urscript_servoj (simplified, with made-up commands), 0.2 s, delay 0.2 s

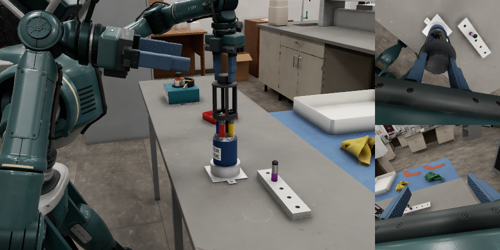R joints 14 66 55 140 -103 90 31, 347 -381 449, 98 4 -20, 3 -100 -3, 110. L joints 115 17 -94 73 -68 99 96, 500 61 307, 0 -1 -100, 62 -78 1, 41. Torso joints 406. Base. Camera 316 -991 553, 6 94 -34, 100 -8 -4
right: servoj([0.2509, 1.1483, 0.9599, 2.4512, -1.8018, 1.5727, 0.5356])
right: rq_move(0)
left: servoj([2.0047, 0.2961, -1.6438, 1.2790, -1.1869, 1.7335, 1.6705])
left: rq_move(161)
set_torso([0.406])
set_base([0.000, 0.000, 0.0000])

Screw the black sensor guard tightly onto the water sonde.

left: servoj([1.9382, 0.3246, -1.6746, 1.3578, -1.2334, 1.6520, 1.6996])
left: rq_move(183)
set_base([0.000, 0.000, -0.0003])
